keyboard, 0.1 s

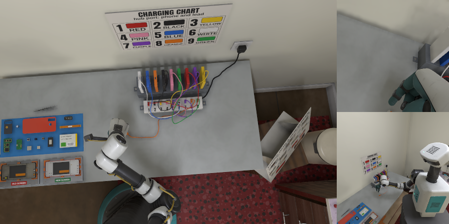R -256 1140 103, -27 95 -17, 12 21 97, 10, tips 15 29 124, 16 65 125, 6 43 74, -10 41 66, -21 39 60. Base. Camera 2091, -1 99 17, 100 1 0

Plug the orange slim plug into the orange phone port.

> d8 f6 i1 e5 l2
